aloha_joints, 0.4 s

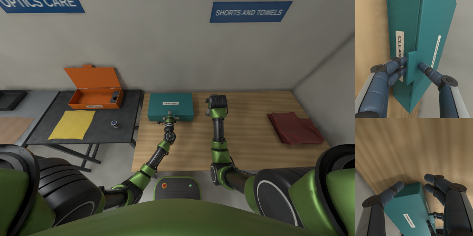R joints -3 9 114 -11 -76 -165, 583 -220 178, 14 0 -99, -96 24 -14, 42, tips 0 -30 146, 12 30 146, -12 29 146. L joints -30 -5 93 -99 -32 -81, 597 54 91, 79 2 -61, 61 1 79, 16, tips 0 17 146, 12 -16 147, -12 -16 146. Torso joints 662. Base. Head 0 58. Camera 102 0 853, 53 0 -85, 0 -100 0
[-0.527, -0.096, 1.618, -1.723, -0.555, -1.419, 0.13, 0.000, 0.017, 0.146, 0.012, -0.016, 0.147, -0.012, -0.016, 0.146, -0.046, 0.149, 1.988, -0.197, -1.321, -2.878, 0.33, 0.000, -0.030, 0.146, 0.012, 0.030, 0.146, -0.012, 0.029, 0.146, 0.662, 0.000, 0.000, 0.000, 0.000, 1.013]

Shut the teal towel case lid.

[-0.548, -0.126, 1.650, -1.716, -0.575, -1.426, 0.22, 0.000, 0.024, 0.146, 0.012, -0.023, 0.147, -0.012, -0.023, 0.146, -0.046, 0.148, 1.989, -0.197, -1.321, -2.878, 0.34, 0.000, -0.031, 0.146, 0.012, 0.029, 0.146, -0.012, 0.029, 0.146, 0.662, 0.000, 0.000, 0.000, 0.000, 1.013]
